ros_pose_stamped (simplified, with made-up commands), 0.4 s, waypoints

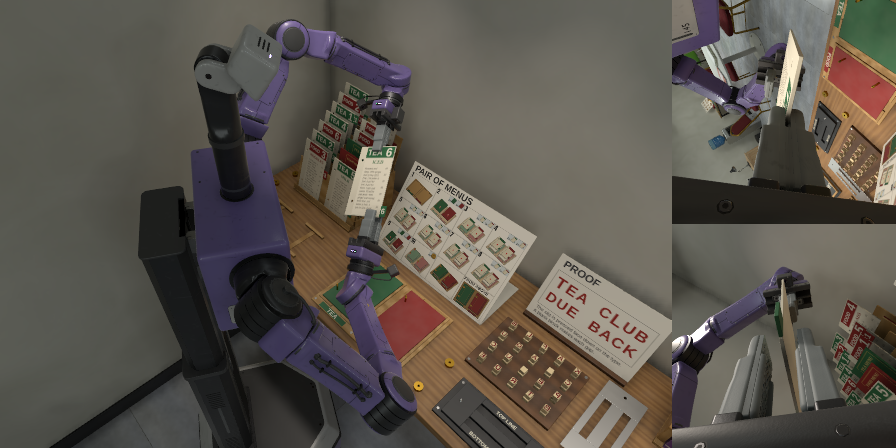R 378 74 302, 44 73 52, 63 16 -76, 23. L 439 242 387, -44 -73 -52, 63 16 -76, 2. Base. Camera 67 -757 1177, 17 68 -72, 97 -24 0
right_pose: {position: {x: 0.3779, y: 0.0744, z: 0.3019}, orientation: {x: -0.489, y: 0.016, z: -0.426, w: 0.761}}
right_gripper: {position: 0.0227}
left_pose: {position: {x: 0.4385, y: 0.2425, z: 0.3865}, orientation: {x: -0.428, y: -0.760, z: 0.489, w: 0.017}}
left_gripper: {position: 0.0019}
base: {forward: 0.0000, left: 0.0000, turn_left: 0.000}

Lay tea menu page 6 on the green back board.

right_gripper: {position: 0.0000}
left_pose: {position: {x: 0.4380, y: 0.2427, z: 0.3860}, orientation: {x: -0.428, y: -0.760, z: 0.489, w: 0.017}}
left_gripper: {position: 0.0000}
base: {forward: 0.0001, left: 0.0000, turn_left: 0.000}
